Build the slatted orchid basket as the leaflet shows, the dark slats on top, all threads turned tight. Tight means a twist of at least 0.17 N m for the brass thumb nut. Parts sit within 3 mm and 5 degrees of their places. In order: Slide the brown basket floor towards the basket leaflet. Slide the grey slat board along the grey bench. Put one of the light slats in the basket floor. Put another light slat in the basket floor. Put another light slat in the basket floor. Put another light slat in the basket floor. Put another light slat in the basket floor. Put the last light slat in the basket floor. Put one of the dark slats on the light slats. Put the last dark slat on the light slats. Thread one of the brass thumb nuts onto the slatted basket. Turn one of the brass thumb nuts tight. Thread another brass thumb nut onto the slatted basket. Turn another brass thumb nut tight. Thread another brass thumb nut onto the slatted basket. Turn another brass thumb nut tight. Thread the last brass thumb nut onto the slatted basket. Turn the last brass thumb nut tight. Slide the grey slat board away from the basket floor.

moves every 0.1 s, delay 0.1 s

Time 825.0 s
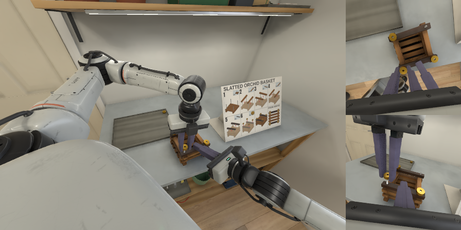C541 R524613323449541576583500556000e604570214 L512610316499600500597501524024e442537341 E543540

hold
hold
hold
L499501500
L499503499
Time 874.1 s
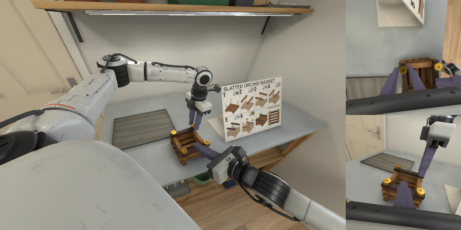C541 R524613323449541576583500556000e604570214 L527614353500600500551500414035e453539342 E543540

L500500500500442500500e501498500
L500500500500442500500
L501500501500442500500e500495499
L500501501500442500500
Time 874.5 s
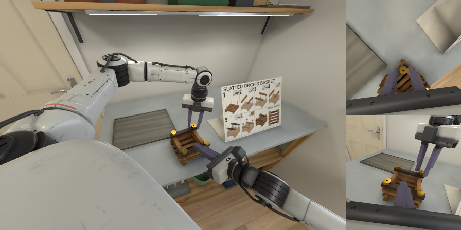C541 R524614323449541576583500556000e604570214 L527615352500600500599500484035e454538342 E543540

L500500500500443500500
L500500500500443500500
L500500500500442500500e500497500
L500500500500446500466
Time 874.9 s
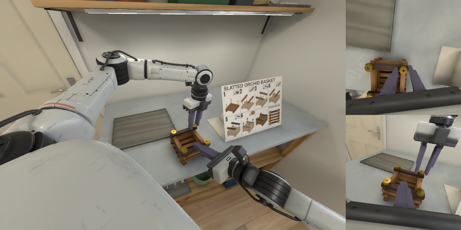C541 R524613323449541576583500556000e604570214 L527614353499600500576500565035e454537342 E543540

L500500500500466500500
L500501501500488500500
hold
hold
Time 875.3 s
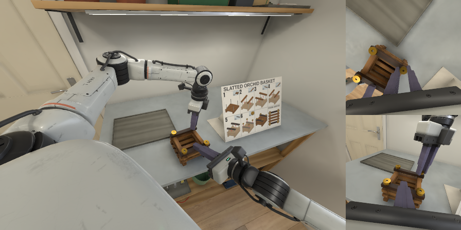C541 R524613323449541576583500556000e604570214 L527614353499600500543500590024e454537342 E543540

hold
L500501500500504500500
L500501500500524500500
L500501500500546500500e499501500
L500501500500556500500
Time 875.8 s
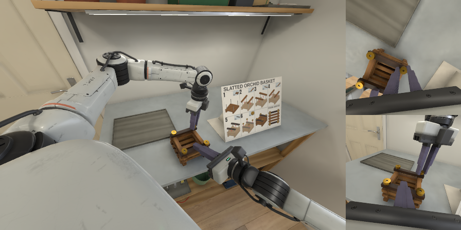C541 R524613323449541576583500556000e604570214 L527614353499600500564500577024e454537342 E543540

L500501500500558500500e499501500
L500501500500558500500
L500501500500558500500
L500501500499558500500e500501500
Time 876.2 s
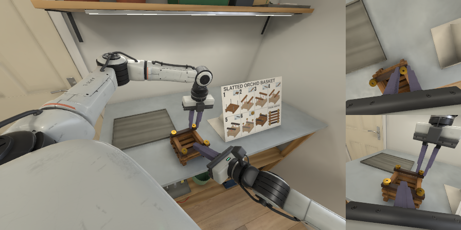C541 R524613323449541576583500556000e604570214 L527614353500600501600500501024e454537342 E543540

L500501500499558500500
L500501500500558500500
L500501500500558500500e500500500
L500501500500558500500
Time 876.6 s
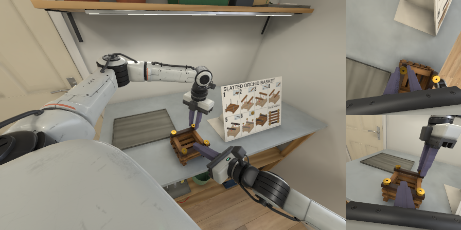C541 R524613323449541576583500556000e604570214 L527614353500600500565500424024e453539342 E543540

L500501500500558500500
L500501500500558500500
L500501500500558500500e500499500
L500501501500558500500
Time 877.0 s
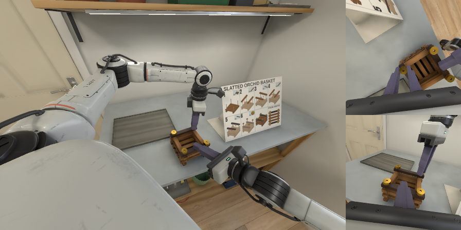C541 R524613323449541576583500556000e604570214 L527614352500600500483500401024e453539342 E543540

L500501501500558501500
L500501501500558501500
L500501501500558500500e500500500
L500501501500558500500
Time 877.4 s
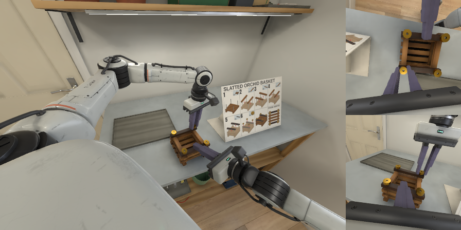C541 R524613323449541576583500556000e604570214 L527614353500600500414500450024e454540342 E543540

L500501501500558500500
L500501501500558500500e500499500
L500501501500558500500
L500501501500557500500
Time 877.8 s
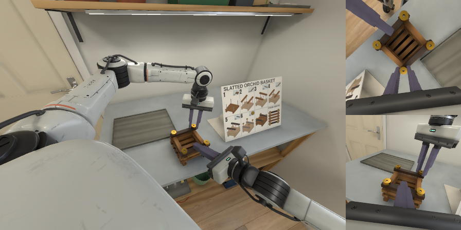C541 R524613323449541576583500556000e604570214 L527614353500600500406500534024e453540342 E543540

L500501501500553500500
L500501501500534500500
hold
L500501501500502500500
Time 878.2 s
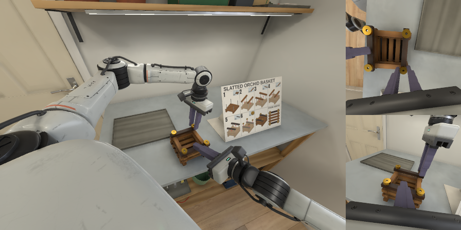C541 R524613323449541576583500556000e604570214 L527614353500600500443500582024e453541342 E543540

hold
hold
L500501501500500500511
hold
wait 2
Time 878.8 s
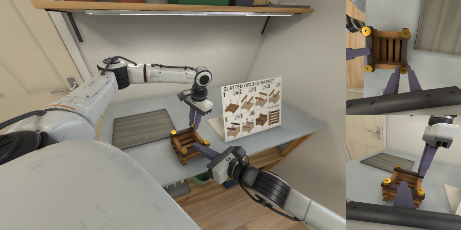C541 R524613323449541576583500556000e604570214 L527614353500600500444500583024e453541342 E543540

L501500500500496500500
L501500499500476500500e503497500
L500500500500454500500
L500500500500444500500
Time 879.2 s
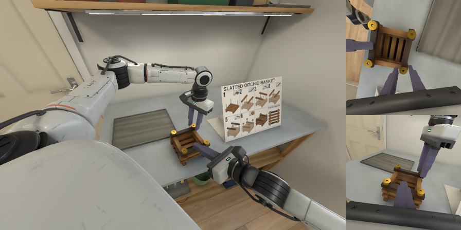C541 R524613323449541576583500556000e604570214 L527614353500600501425500566035e453540342 E543540

L500500500500442500500e501498500
L500500500500442500500
L500500501500442500500e501498500
L500501501500442500500
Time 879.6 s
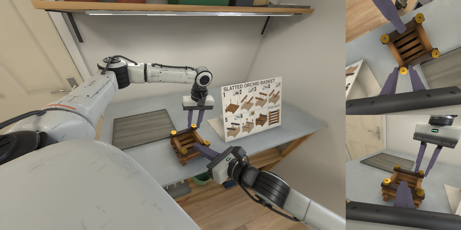C541 R524614323449541576583500556000e604570214 L527615352500600500401500485035e453540342 E543540

L501500500500442500500e501498500
L500501500500443500500
L500500500500443500500e501498500
L500501500500442500500
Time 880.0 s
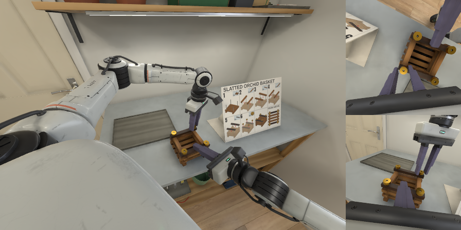C541 R524614323449541576583500556000e604571214 L527616353500600500447500415035e454540342 E543540

L500500500500442500500e501498500
L500500500500442500500
L500500500500442500500e501498500
L500501500500442500500
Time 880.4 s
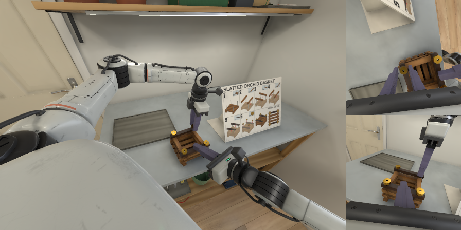C541 R524614323449541576583500556000e604571214 L527615353500600500531500405035e454540342 E543540

L500500501500442500500e501498500
L500500500500442500500
L500500500500442500500e499495499
L500501500500442500500
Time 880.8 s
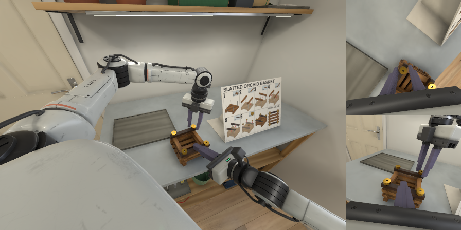C541 R524614323449541576583500556000e604571214 L527615352500600500593500463035e454539342 E543540

L501500501500442500500
L500500501500443500500
L500500500500443500500e500498500
L500500500500442500500
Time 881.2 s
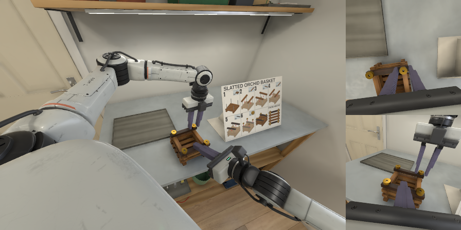C541 R524613323449541576583500556000e604570214 L527614353499600500588500547035e454537342 E543540

L501500500500446500466e501497500
L500501501500466500500
hold
hold
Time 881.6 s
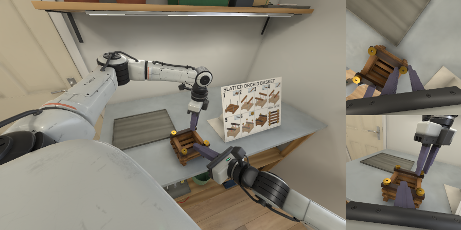C541 R524614323449541576583500556000e604571214 L527615352500600500544501590024e454537342 E543540

hold
L500501501501500500500
L500501501501504500500
L500501500500524500500
L500501500500546500500
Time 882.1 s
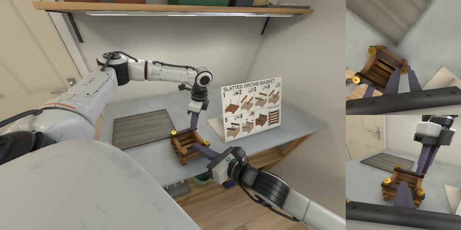C541 R524614323449541576583500556000e604571214 L527615353500600500546500589024e454537342 E543540

L500501501500556500500e500501500
L500501501500557500500
L500501501500558500500
L500501501499558500500e500500500
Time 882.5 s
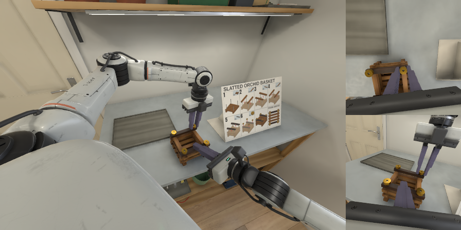C541 R524613323449541576583500556000e604570214 L527615353500600500594500533024e454538342 E543540

L500501501499558500500
L500501501500558500500
L500501501500558500500e500501500
L500501501500558500500
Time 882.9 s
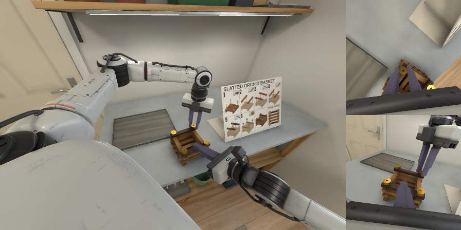C541 R524613323449541576583500556000e604570214 L527615353500600500586500448024e454539342 E543540

L500501501500558500500
L500501501500558500500e500501500
L500501500500558500500
L500501500500558500500
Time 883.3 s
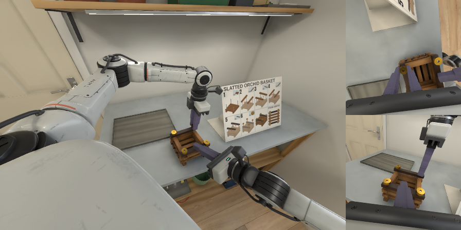C541 R524613323449541576583500556000e604570214 L527615353500600500515500401024e454539342 E543540

L500501500500558500500e500500500
L500501500500558500500
L500501500500558500500
L500501500500558500500e499500500
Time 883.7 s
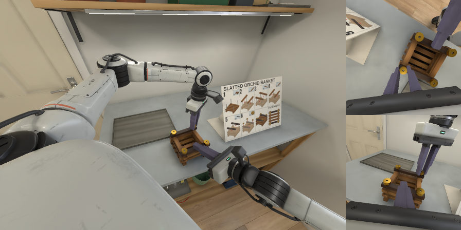C541 R524613323449541576583500556000e604570214 L527614353500600500443500418024e453539342 E543540

L500501500500558500500
L500501500500558500500
L500501500500558500500
L500501500500558500500e500499500
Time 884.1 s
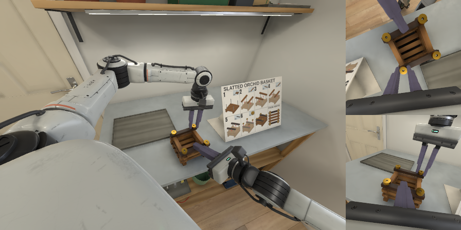C541 R524613323449541576583500556000e604570214 L527615353500600500400500502024e453540342 E543540

L500501500500558500500
L500501500500554501500
L500501500500534501500
hold
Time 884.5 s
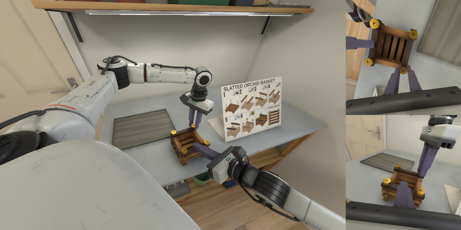C541 R524613323449541576583500556000e604570214 L527615353500600500435500576024e453541342 E543540

hold
L500501500500500500500
hold
L500501500500500500511
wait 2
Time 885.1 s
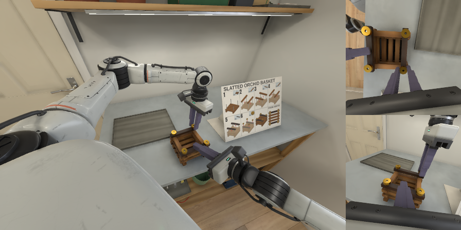C541 R524613323449541576583500556000e604570214 L527615353500600500444500583024e453541342 E543540

hold
L500500501500496500500
L500500501500476500500
L500500501500454500500e501498500
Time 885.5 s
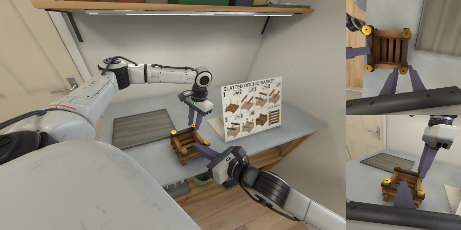C541 R524613323449541576583500556000e604570214 L527615352500600500438500579035e453541342 E543540

L500500501500444500500
L501500500500442500500e501497500
L500501500500442500500
L500500500500442500500
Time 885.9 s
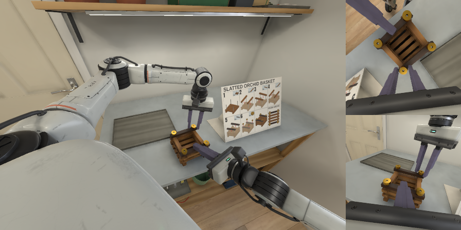C541 R524614323449541576583500556000e604571214 L527616352500600500400500507035e453541342 E543540

L500500500500442500500e501498500
L500500501500442500500
L500500501500442500500
L500501500500442500500e501498500
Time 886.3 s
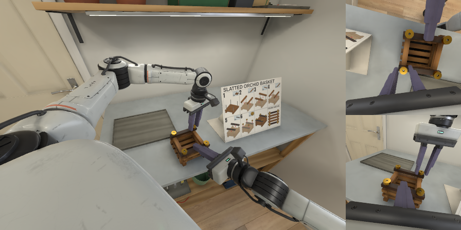C541 R524614323449541576583500556000e604571214 L527616353500600500430500428035e453541342 E543540

L500501500500442500500
L500500500500443500500
L500500500500443500500e502498500
L500500500500442500500
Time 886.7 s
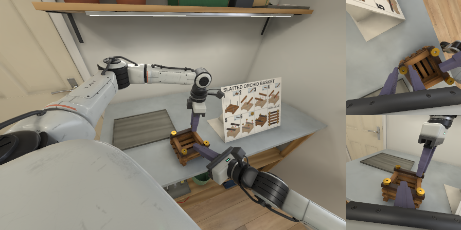C541 R524614323449541576583500556000e604571214 L527616353500600500510500400035e453541342 E543540

L501500500500442500500e500495499
L500500501500442500500
L500500501500442500500
L500500500499442500500
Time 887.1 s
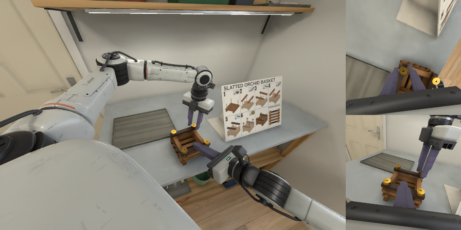C541 R524612323449541576583500556000e604570214 L527614353500600501583500444035e454537342 E543540

L500501500499442500500e501497500
L500500500500442500500
L500500500501442500500
L500501500500442500500
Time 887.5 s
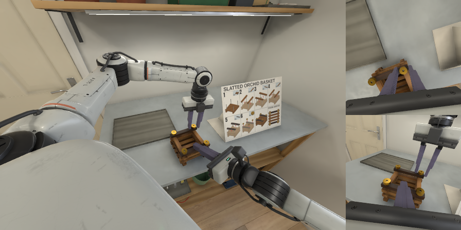C541 R524613323449541576583500556000e604570214 L527615353500600500596500527035e454538342 E543540

L500501501500442500500e501498500
L500500501500446500466
L501500500500467500500
L500501500500488500500
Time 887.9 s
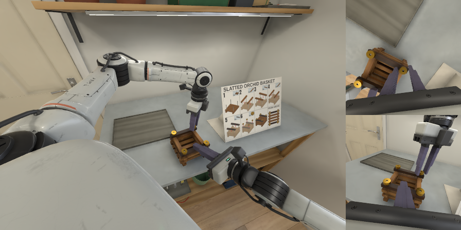C541 R524614323449541576583500556000e604571214 L527615353500600500547500588035e454538342 E543540

hold
L500500500500504500500
L500500500500524500500e499497499
L500500500500545500500
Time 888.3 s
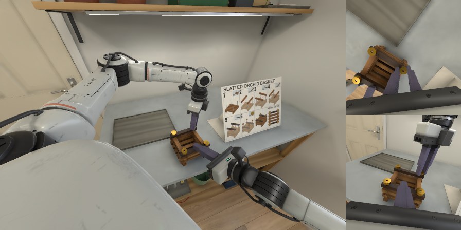C541 R524614323449541576583500556000e604570214 L527615353499600500549500587024e454538342 E543540

L500500500500555500500
L500500500500556500500
L500500500500556500500e499499500
L500500500499557500500
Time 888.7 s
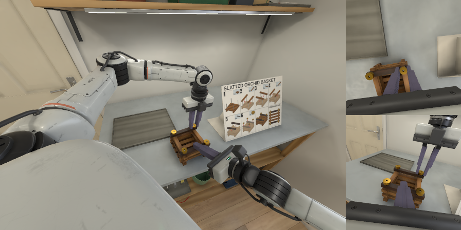C541 R524612323449541576583500556000e604570214 L527614352500600500597500525024e454537342 E543540

L500500500499557500500
L500500500500556500500
L500501500500556500500e500499500
L500501500500556500500
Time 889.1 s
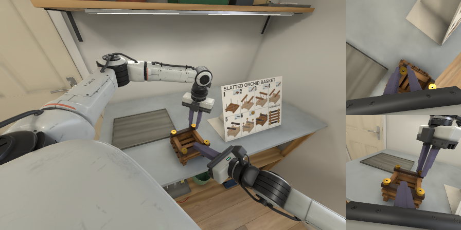C541 R524613323449541576583500556000e604570214 L527614352500600500582500443024e454538342 E543540

L500501500500556500500
L500501500500556500500
L500501500500557500500e500500500
L500501500500557500500
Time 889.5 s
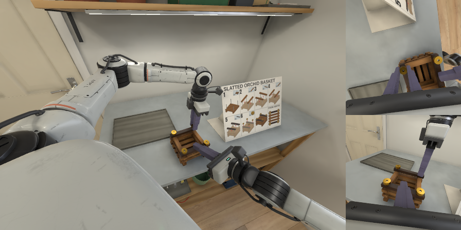C541 R524613323449541576583500556000e604570214 L527615353500600500512500401024e453539342 E543540

L500501500500556500500
L500501500500556500500
L500501500500556500500e501499500
L500501500500556500500
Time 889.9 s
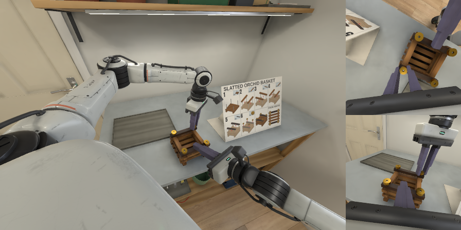C541 R524613323449541576583500556000e604570214 L527615352500600500434500425024e453540342 E543540

L500501500500557500500
L500501501500555500500
L500501501500543500500e501498500
L500501501500531500500
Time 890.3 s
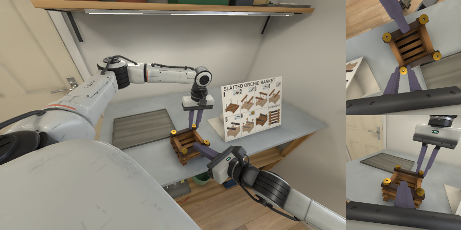C541 R524613323449541576583500556000e604570214 L527615353500600500400500497024e453540342 E543540

L500501500500526500500
L500501500500525500500
L500501500500524500500
L500501501500524500500
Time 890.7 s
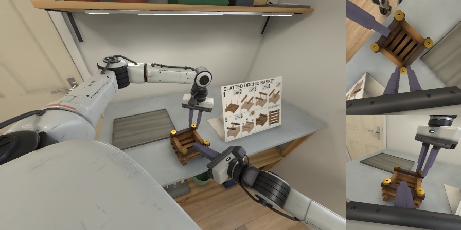C541 R524613323449541576583500556000e604570214 L527615352500600500407500536024e453540342 E543540

L500501501500525500500
L500501501500525500500
L500501500500525500500
L500500500500524500500e501498500
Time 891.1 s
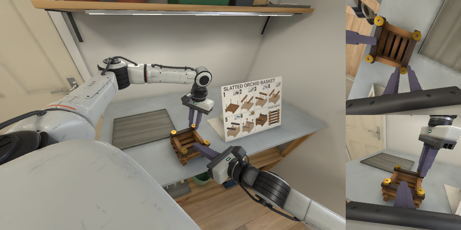C541 R524613323449541576583500556000e604570214 L527615353500600500425500566024e453541342 E543540

L500500500500515500500
L500500501500506500500
hold
hold
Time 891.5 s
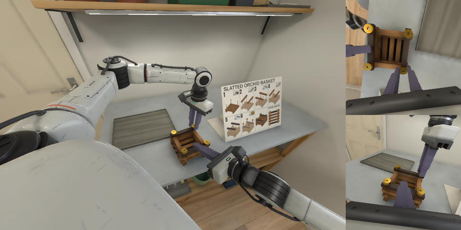C541 R524613323449541576583500556000e604570214 L527615352500600500439500579024e453541342 E543540

L500500501500500500511
hold
hold
hold
hold
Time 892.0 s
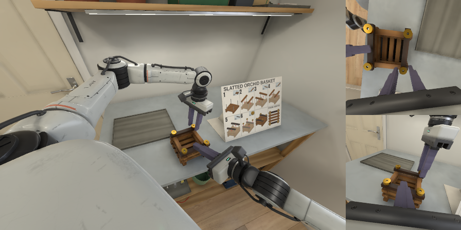C541 R524613323449541576583500556000e604570214 L527615353500600500439500579035e453541342 E543540

hold
R501494499 L500490500500499500500
R502484497 L498480499500498500500
R508474488 L490480497500490500500
R516474477 L479486495500481500486
